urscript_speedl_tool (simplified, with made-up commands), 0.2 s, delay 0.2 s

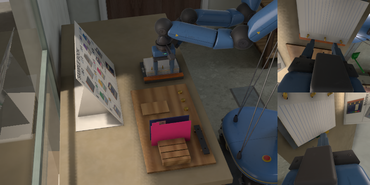R 44 1047 1533, -63 77 -13, -76 -64 -11, 0. L 62 1051 1402, 0 100 2, 99 0 14, 60. Base. Camera 1109, -3 64 77, 100 5 0

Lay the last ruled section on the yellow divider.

right: speedl(in_tool([-0.041, 0.013, -0.020, 0.00, 0.00, 0.00]), a=5)
right: rq_move(255)
left: speedl(in_tool([-0.024, 0.002, -0.037, 0.00, 0.00, 0.00]), a=5)
left: rq_move(92)
set_base([0.000, 0.000, 0.00])
